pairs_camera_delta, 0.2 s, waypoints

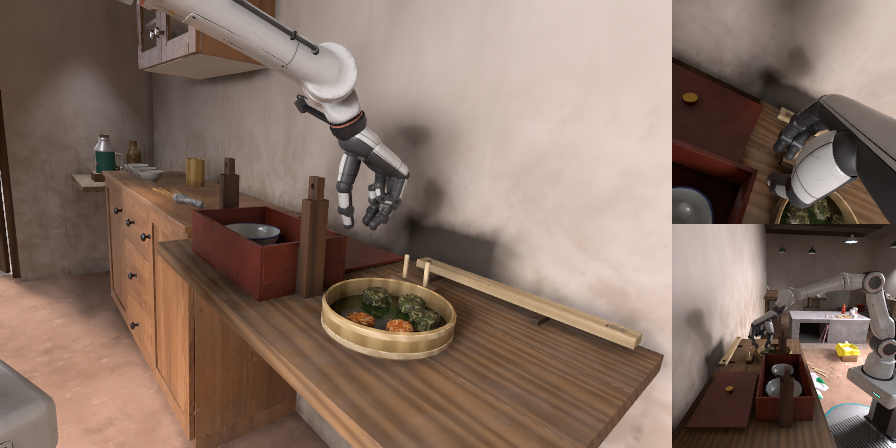R 51 -10 794, -15 94 32, 84 -5 54, 32, tips 21 39 176, 33 93 178, 9 93 178, -14 57 94, -30 55 85. Base. Camera 307, 8 -97 -22

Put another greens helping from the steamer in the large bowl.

position x=+27 y=+57 z=-68 rotation rx=-0.6 ry=-1.0 rz=-1.5 grip=+1 thumb thumb_x=+0 thumb_y=+0 thumb_z=+0 index index_x=+0 index_y=+0 index_z=+0 middle middle_x=+0 middle_y=+0 middle_z=+0 ring ring_x=+0 ring_y=+0 ring_z=+0 little little_x=+0 little_y=+0 little_z=+0 | base forward=+0 left=+0 turn_left=+0.0
